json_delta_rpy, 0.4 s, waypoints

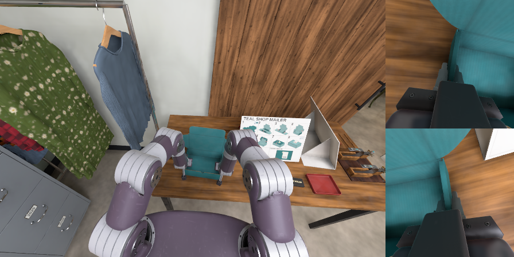R 495 -144 27, 53 -4 -85, -8 -100 0, 14. L 513 84 29, 52 -5 -85, -8 -100 1, 14. Base. Camera 18 7 905, 67 5 -74, 7 -100 0

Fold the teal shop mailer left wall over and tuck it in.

{"right": {"position": {"x": -1.4, "y": 0.3, "z": -4.9}, "rotation": {"roll": 0.2, "pitch": -0.1, "yaw": 0.3}, "grip": 0.09}, "left": {"position": {"x": -0.8, "y": -1.9, "z": -14.7}, "rotation": {"roll": 0.4, "pitch": 0.3, "yaw": 0.1}, "grip": 0.09}, "base": {"forward": -0.1, "left": 0.0, "turn_left": 0.0}}
